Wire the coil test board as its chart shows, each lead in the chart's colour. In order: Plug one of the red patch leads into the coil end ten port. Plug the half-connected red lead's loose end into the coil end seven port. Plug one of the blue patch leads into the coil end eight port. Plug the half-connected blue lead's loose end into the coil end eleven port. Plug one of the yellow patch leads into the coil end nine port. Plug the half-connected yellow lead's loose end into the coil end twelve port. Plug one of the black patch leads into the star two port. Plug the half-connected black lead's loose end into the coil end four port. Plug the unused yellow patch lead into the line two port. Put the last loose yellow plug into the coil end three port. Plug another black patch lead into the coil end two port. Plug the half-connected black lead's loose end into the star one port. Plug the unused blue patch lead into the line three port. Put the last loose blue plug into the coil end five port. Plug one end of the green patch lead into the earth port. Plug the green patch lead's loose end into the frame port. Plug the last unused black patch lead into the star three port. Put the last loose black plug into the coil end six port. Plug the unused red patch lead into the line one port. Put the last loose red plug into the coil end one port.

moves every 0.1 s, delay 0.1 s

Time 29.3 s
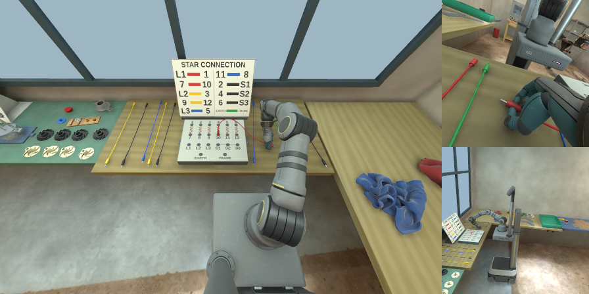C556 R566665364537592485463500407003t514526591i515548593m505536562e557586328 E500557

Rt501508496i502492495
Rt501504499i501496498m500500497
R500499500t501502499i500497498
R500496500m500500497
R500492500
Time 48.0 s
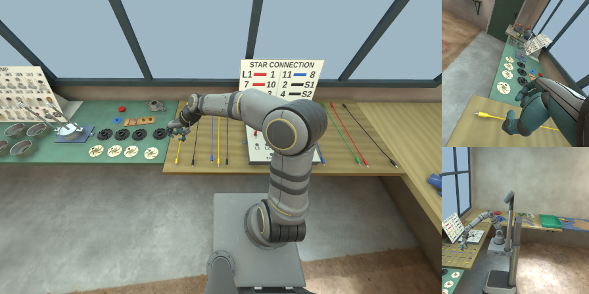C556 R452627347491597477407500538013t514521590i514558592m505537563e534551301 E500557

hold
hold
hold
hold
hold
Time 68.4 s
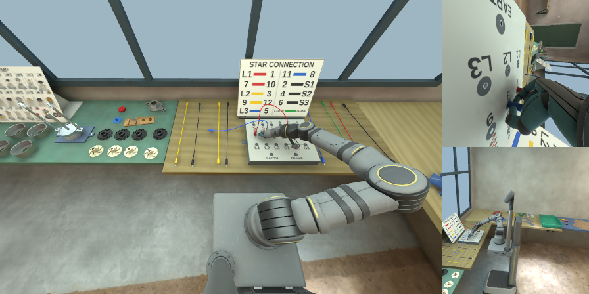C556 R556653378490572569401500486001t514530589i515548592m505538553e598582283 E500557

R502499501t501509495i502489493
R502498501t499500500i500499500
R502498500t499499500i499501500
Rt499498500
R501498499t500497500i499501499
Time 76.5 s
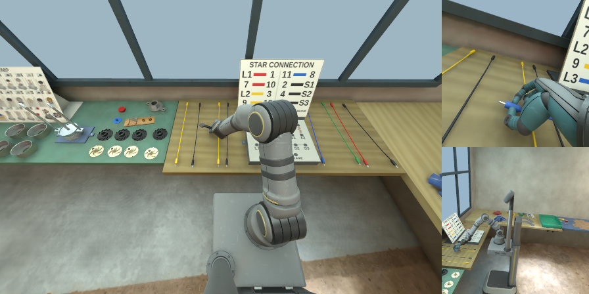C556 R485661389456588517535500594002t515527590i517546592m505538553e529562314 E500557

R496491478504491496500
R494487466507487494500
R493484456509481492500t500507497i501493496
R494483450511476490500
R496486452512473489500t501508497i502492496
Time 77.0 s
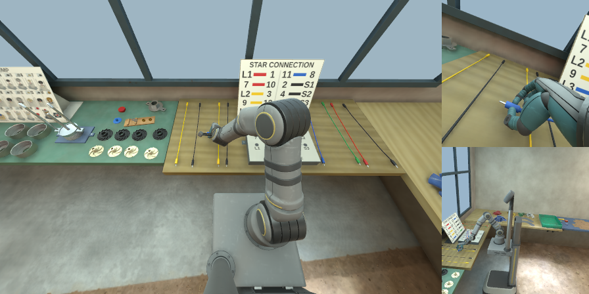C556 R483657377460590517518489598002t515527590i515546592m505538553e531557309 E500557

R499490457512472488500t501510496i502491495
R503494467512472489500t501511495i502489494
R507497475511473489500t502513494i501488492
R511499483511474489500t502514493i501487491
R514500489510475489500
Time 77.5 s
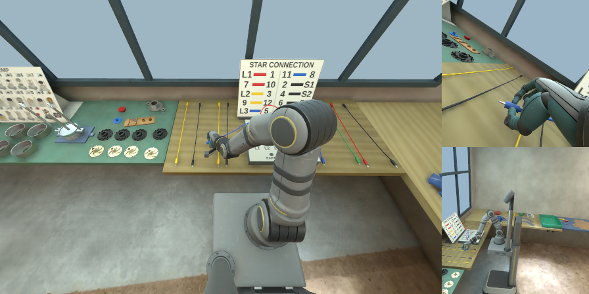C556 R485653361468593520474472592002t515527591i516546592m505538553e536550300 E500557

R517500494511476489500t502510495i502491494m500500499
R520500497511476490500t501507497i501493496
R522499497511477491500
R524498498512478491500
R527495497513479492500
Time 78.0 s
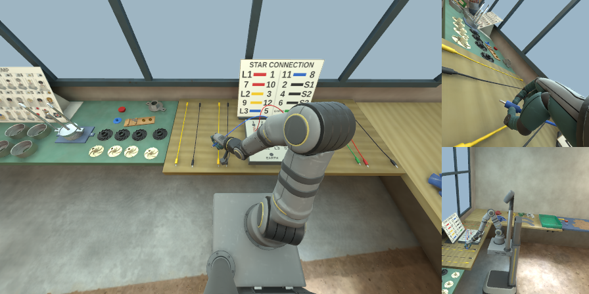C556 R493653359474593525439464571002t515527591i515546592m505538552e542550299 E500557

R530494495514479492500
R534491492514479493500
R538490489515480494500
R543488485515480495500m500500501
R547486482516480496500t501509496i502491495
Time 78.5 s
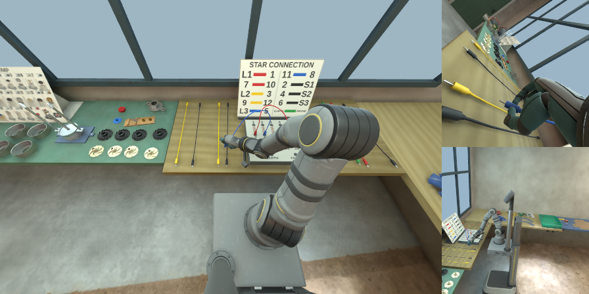C556 R507649356474589538418459540002t515527591i515546592m506538552e548549296 E500557

R553486479516481497500t501511495i502490493
R558486476516482498500t501512494i503489492
R563487476515483498500t501513493i502487491
R567489478514484498500t502515492i502486490e525505494
R569492483513486497500
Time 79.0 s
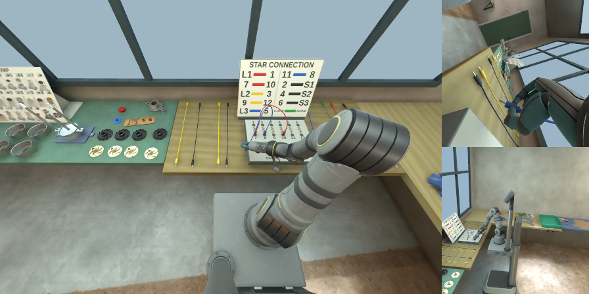C556 R531643347465579551410457506002t515527591i515546592m505538553e554548290 E500557

R571495489512487495500
R571498498511488493500
R571501508510489492500
R568504520509490490500
R564507529509491489500
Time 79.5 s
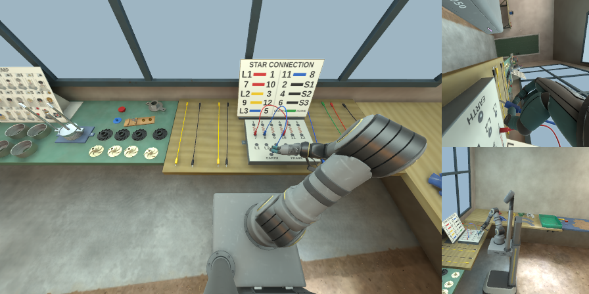C556 R561641346461572557408465481002t515527591i516546592m505538553e566553292 E500557

R557508538509491487500
R551509545508492487500
R542508547507493487500
R534507546506495488500
R526505541506496489500
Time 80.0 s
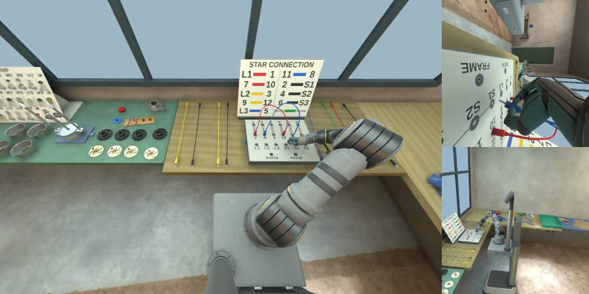C556 R584645362466572560407485466002t515527591i516546592m505538553e577565302 E500557

R520504536505497491500
R514503530504498493500
R510503524503498495500
R507502518502499496500t501513493i503487491
R505501512501499497500t500509496i502491494m500500499
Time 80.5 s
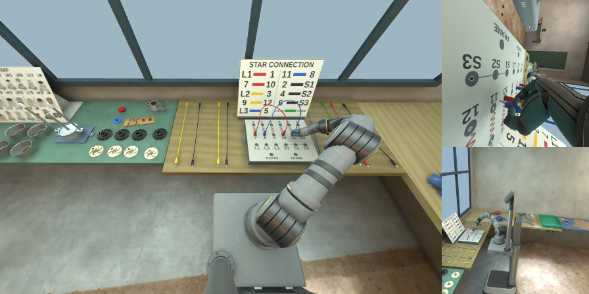C556 R592646376471572563408498461002t515527591i516546592m505538553e580575309 E500557

R503500507501500498500t500507497i501493495
hold
hold
hold
hold
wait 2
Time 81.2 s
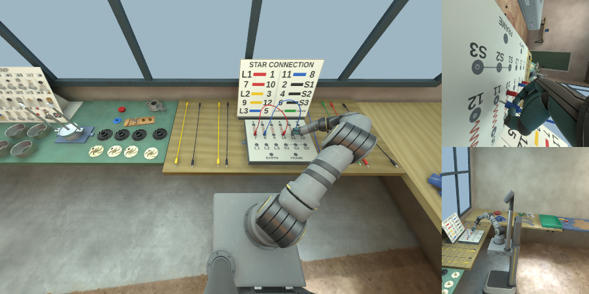C556 R593647378473572564408500461002t515527591i515546592m506538552e580577310 E500557

R499500500
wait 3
R499501502
R498503504
R497504504
R498504503
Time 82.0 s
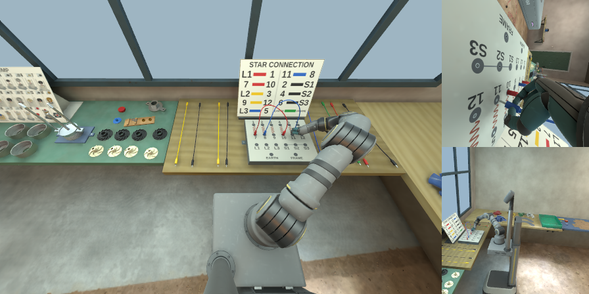C556 R592647379473572564408500461002t515527591i515546592m506538552e580577311 E500557

R499504501
R499504500
R500504500
R500503499
R501502498
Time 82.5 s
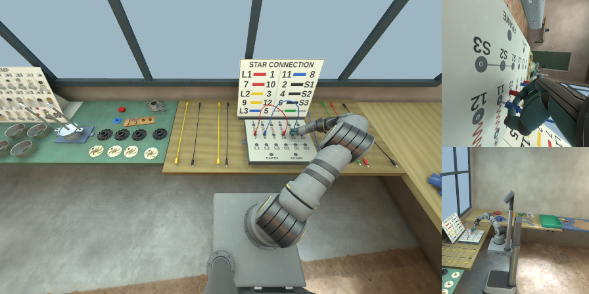C556 R592649380473572564408500461002t515527591i515546592m506538552e580578311 E500557

R502501496
R502501496
R502501496e504499496
R502501497t501508497i502491495m500500501
Rt501509496i502490494
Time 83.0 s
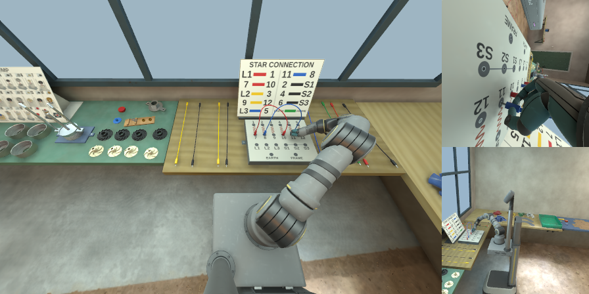C556 R592650378473572564408500460002t514527591i515547592m506538552e581578311 E500557

Rt501511495i502488493
Rt502512494i502487491
Rt502513493i501486490
Rt503516491i503483488
R501503500t503520488i504481485
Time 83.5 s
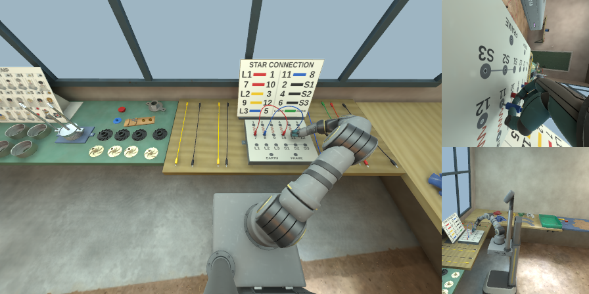C556 R593650378473572564408500461002t514527591i516547592m506538553e581578310 E500557

R501507500t503516492i504484489
R500510500t502513494i503487491m500500499
R499512500t503515492i504485489
R500510499t503517491i504483488
R503508499t504519489i505482486
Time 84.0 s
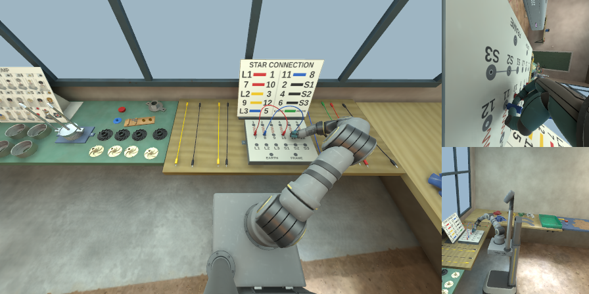C556 R593652378473572564408500461002t514528591i515547592m506538552e582579310 E500557

R504506501t504520488i505480484
R504505503m500500501
R501505504
R500506504
R500507503
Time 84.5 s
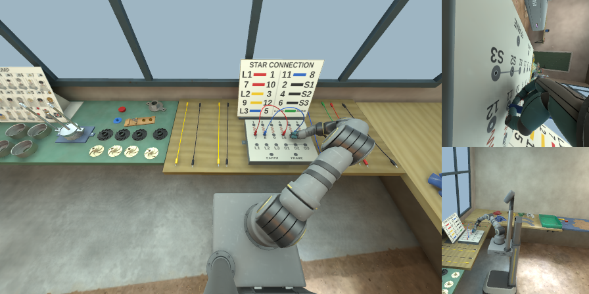C556 R593653378472572564408500460002t514528591i515547592m506538553e583581311 E500557

R501507501
hold
hold
hold
hold
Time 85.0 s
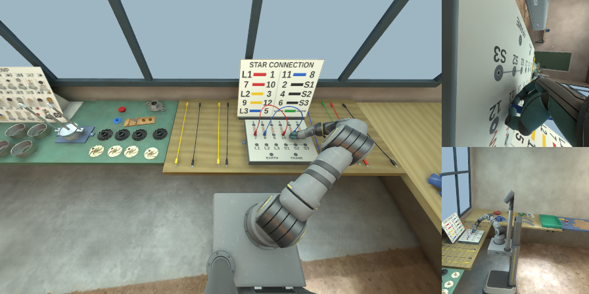C556 R593654378472572564408500460002t514528591i515547592m506538553e582581311 E500557

R501502501t504518490i505481486
R501501501t502509496i502491494
Rt499500500i500500501
Rt500499500i500501500
R501501501t500498500i500502500
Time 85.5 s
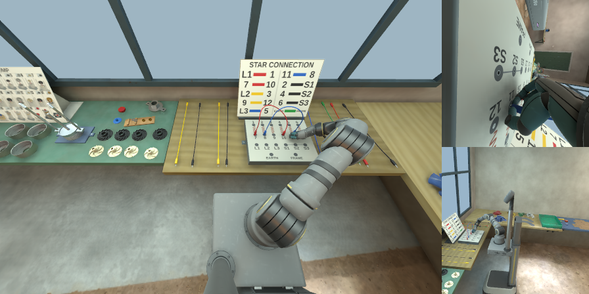C556 R593654378473572564408500461002t514528590i515548593m506538553e582581311 E500557

R500500501t500497500i500502499
R499494502t500495500i500504500
R498488503t500495500i499508499m500499504
R498488503t500498500m500500505
Ri499504499m500500505
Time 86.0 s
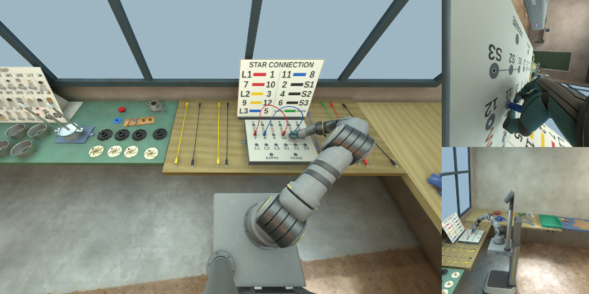C556 R593652378473572564408500461010t514523590i515554592m506537555e582580311 E500557

Ri500501500m500501504
Ri500499500m500499505
Rt501500500m500499505
Rm499499505
Rt501501500i500499500
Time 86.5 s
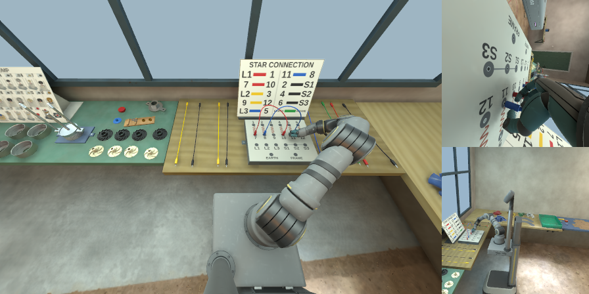C556 R593651378473572564408500461010t514523590i514556591m506536561e581579311 E500557

R499500502t500505500i500495500m500500501
R498501504
Ri501495500
Ri500495500
Rt500497500i501495500
Ri501495500
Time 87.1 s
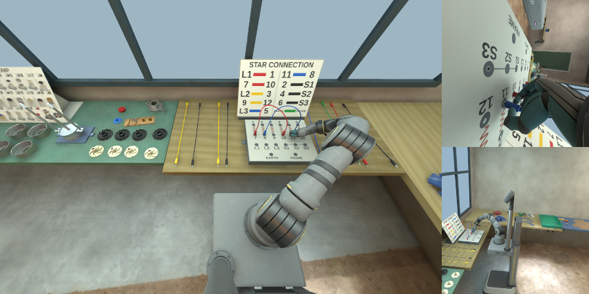C556 R593651379473572564408500461003t514527591i515550592m506536561e581579311 E500557

Rt500500499i500499499
Rt501508496i501493495m500500499
Rt502515493i503487491m500500498
Rt502517491i503485489m500500497
Rt502516492i503485490
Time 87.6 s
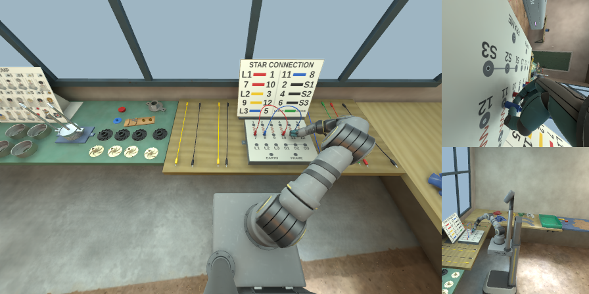C556 R592651379473572564408500461002t515527589i516547591m506537560e581579311 E500557

Rt502517492i504484490m500500497
Rt502517491
Rt502518490i504483488m500500497
R500503503t502519489i504481487
R501505502i504481486m500500498
R501507501m500501498
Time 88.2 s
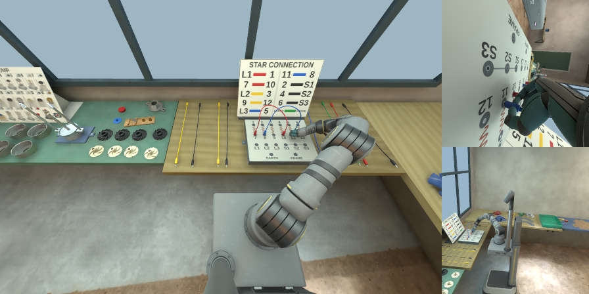C556 R592651379473572564408500461001t515528590i515547591m506537555e581579311 E500557

R499509500
R500510499
R503509499
R504508501
R505508504
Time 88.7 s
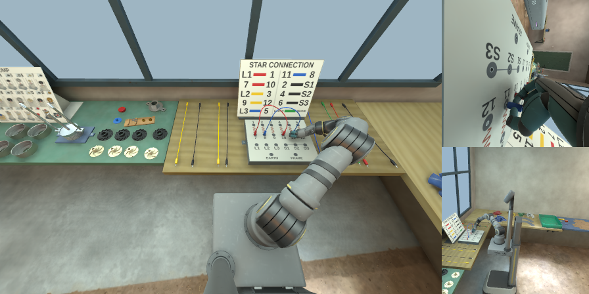C556 R593653378472572564408500460001t512529589i516548592m506537553e582580311 E500557

R503507505
R500508505
R500508504
R500509502
R501509502
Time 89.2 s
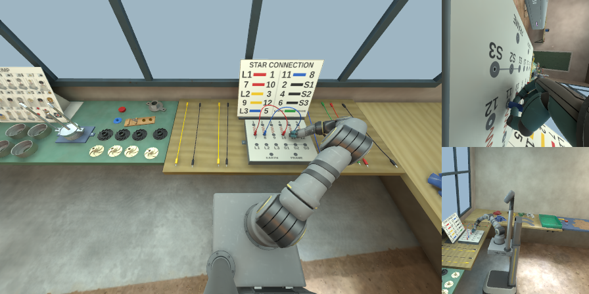C556 R593653379472572564408500461001t512529589i516548592m506537553e582581312 E500557

hold
hold
hold
R500507501t506520488i505478483m500500499
R500508500t506521487i505478482
R502509500
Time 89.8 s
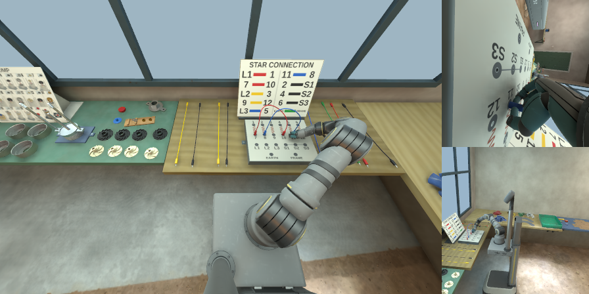C556 R593654379472572564408500460001t512529589i515548592m506538553e582581312 E500557

R504509499
R505511501
R505512503
R503513505
R501513505
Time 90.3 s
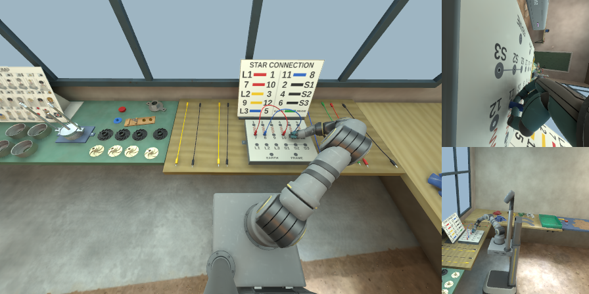C556 R594654379472571564408500460001t511530588i515549592m506538552e583582312 E500557

R501514504
R502515502
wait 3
R502508502
R502502502
R502499502
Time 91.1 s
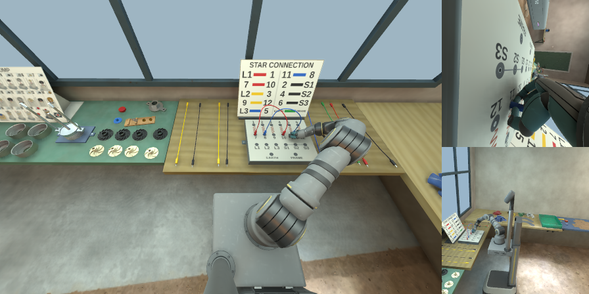C556 R594654379472572564408500460001t511530588i515549592m506538551e583582313 E500557

R502498502
hold
hold
R502499501t504516491i504481487
Rt501506497i501493496
R502498500t500499500i500501500
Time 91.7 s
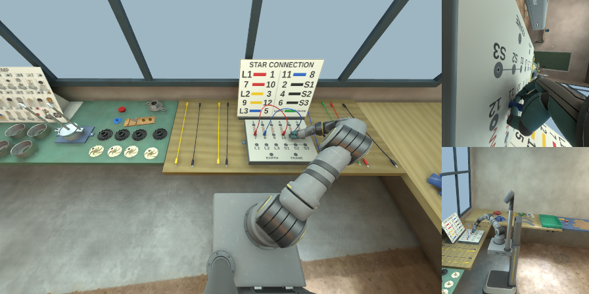C556 R593654379472572564408500460000t512530589i515549592m506538552e582581312 E500557

R502498500t500498500
R502498500t500497500i500501500
R502498499t500497500i500501499
R502497498t500494500i500505499m500500501
R502495496t501494501i499508498m500499505
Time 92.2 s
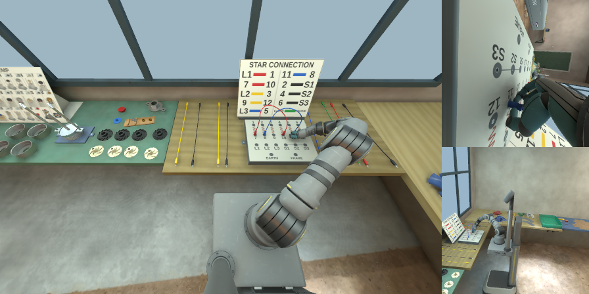C556 R594653378473572564408500461005t512527589i515552593m506538552e582581311 E500557

R503492493m500498506
R502489489t502497501i499503499m500499506
R498487485497500499500m500500505
R491487483493500498500t501499501i500499501m500501504
R478489480487501496500
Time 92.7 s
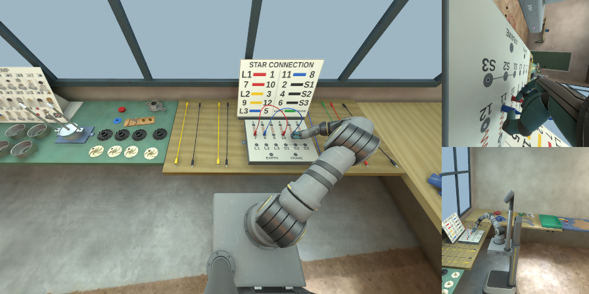C556 R594649374473573563408500461013t514521590i514559591m506536560e581577309 E500557

R465493478482502495500i500499500e474467493
R451495477477503493500e465463492
R441498477474505492500
R434498479473506491500
R432499480474508491500
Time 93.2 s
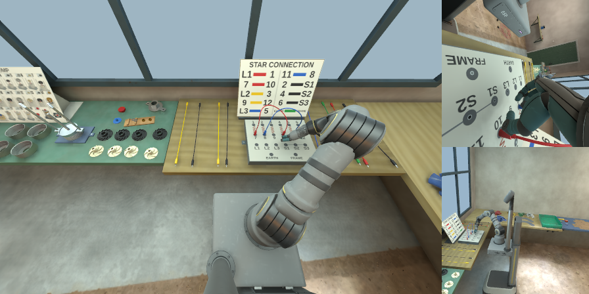C556 R576647363484591539406498466014t514521591i514558591m506537562e569562306 E500557

R431499481475509491500
R431500483477511491500
R430501485478511492500
R430502487479511493500
R430504488478510494500
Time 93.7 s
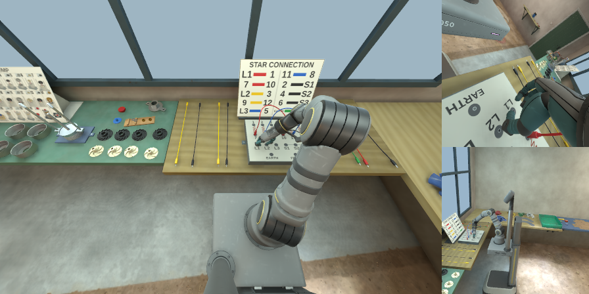C556 R547647354501600506402502480014t514521591i514558591m506537562e552552302 E500557

R430506490477509496500
R430508493475508498500
R430509496473508499500e484519529
R431511500471507500500
R432512502470506502500
